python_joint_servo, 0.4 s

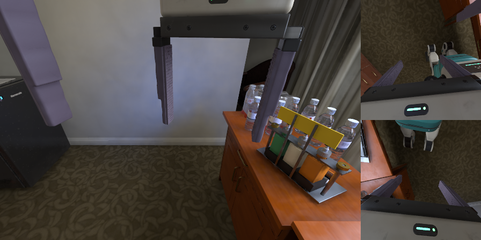R joints 144 -4 -107 66 -33 98 -115, 368 63 317, 0 0 -100, 0 100 0, 128. L joints 13 141 31 104 -26 108 -145, 249 278 366, 0 0 -100, 0 -100 0, 128. Torso joints 208. Base. Head 20 30. Camera 156 32 442, 81 30 -50, 35 -94 0
right.servo_j([2.521, -0.068, -1.861, 1.150, -0.576, 1.703, -2.004])
right.gripper.move(0.128)
left.servo_j([0.220, 2.456, 0.538, 1.817, -0.454, 1.881, -2.539])
left.gripper.move(0.128)
torso.move(0.208)
base.move(0.000, 0.000, 0.000)
head.move(0.355, 0.522)

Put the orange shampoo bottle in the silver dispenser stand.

right.servo_j([2.522, -0.067, -1.861, 1.151, -0.576, 1.702, -2.003])
base.move(0.000, 0.000, -0.038)
